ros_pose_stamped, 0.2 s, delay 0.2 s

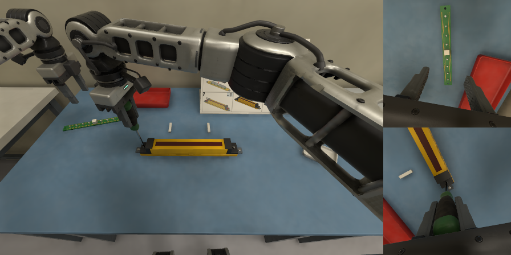R 419 156 170, 0 0 -100, -96 27 0, 29. L 571 379 152, 0 0 -100, 100 -5 0, 63. Base. Head -2 49. Camera 118 -3 466, 66 -3 -75, -4 -100 0
right_pose: {position: {x: 0.4186, y: 0.1563, z: 0.1703}, orientation: {x: -0.606, y: 0.796, z: -0.001, w: 0.001}}
right_gripper: {position: 0.0289}
left_pose: {position: {x: 0.5710, y: 0.3791, z: 0.1522}, orientation: {x: 0.723, y: 0.691, z: 0.001, w: 0.001}}
left_gripper: {position: 0.0633}
base: {forward: 0.0000, left: 0.0000, turn_left: 0.000}
head: {pan: -0.042, tilt: 0.850}

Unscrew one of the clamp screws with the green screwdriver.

right_pose: {position: {x: 0.4174, y: 0.1535, z: 0.1664}, orientation: {x: -0.900, y: 0.436, z: 0.002, w: -0.001}}
right_gripper: {position: 0.0192}
left_pose: {position: {x: 0.5713, y: 0.3791, z: 0.1520}, orientation: {x: 0.723, y: 0.691, z: 0.001, w: 0.001}}
base: {forward: -0.0001, left: 0.0000, turn_left: 0.000}
